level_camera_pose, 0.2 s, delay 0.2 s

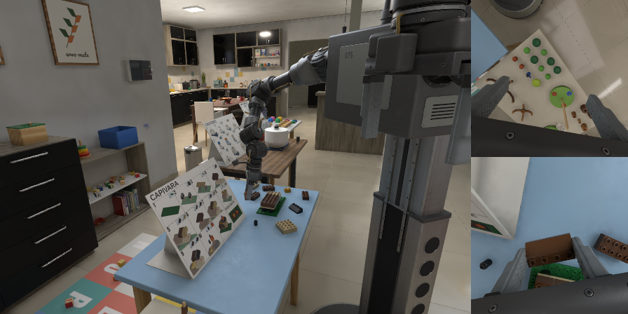R 41 538 1147, -20 98 -1, -3 0 100, 62. L 201 83 315, 0 100 0, 27 0 -96, 110. Base. Camera 619, -1 30 95, 100 3 0
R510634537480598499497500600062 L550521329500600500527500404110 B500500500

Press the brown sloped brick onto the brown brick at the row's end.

R522626535482598490447500585052
